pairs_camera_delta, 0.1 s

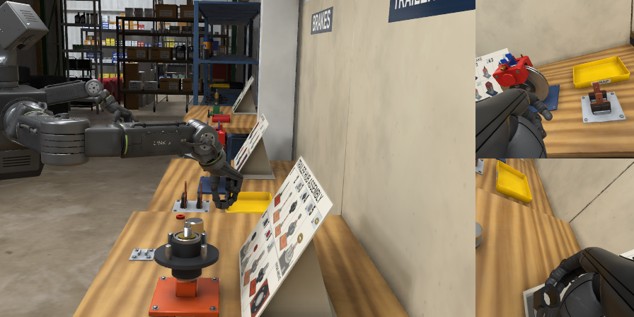R -35 107 1294, -2 98 21, 68 -14 72, 23, tips 12 20 105, 20 56 105, 5 56 105, -8 35 47, -18 35 43. L -433 -106 2020, 14 98 -10, -89 8 -45, 37, tips 12 -5 95, 13 -73 96, 5 -36 62, -9 -34 55, -18 -33 49. Base. Camera 1368, 2 -98 -21

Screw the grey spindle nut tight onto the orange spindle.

R: position x=-21 y=-9 z=-70 rotation rx=+0.0 ry=+0.5 rz=+0.2 grip=-15 thumb thumb_x=+3 thumb_y=+24 thumb_z=-8 index index_x=-2 index_y=-13 index_z=-4 middle middle_x=-1 middle_y=-10 middle_z=-4 ring ring_x=+0 ring_y=-1 ring_z=+0 little little_x=+0 little_y=+0 little_z=+0 | L: position x=+0 y=+0 z=+0 grip=+1 thumb thumb_x=+0 thumb_y=+0 thumb_z=+0 middle middle_x=+0 middle_y=+0 middle_z=-1 little little_x=+0 little_y=+0 little_z=+0 | base forward=+0 left=+0 turn_left=+0.0
